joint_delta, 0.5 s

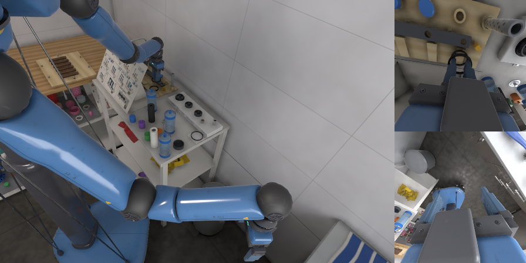R joints 9 30 85 0 -115 -9, 592 -301 269, 0 0 -100, 0 -100 0, 94. L joints 71 34 46 -1 -81 -34, 249 720 93, -3 -2 -100, 60 -80 0, 21. Torso joints 845. Base. Camera 372 -525 931, 10 69 -72, 99 -4 11

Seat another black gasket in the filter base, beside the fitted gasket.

R498498506499497501500 L495490531501478505502 B500500500
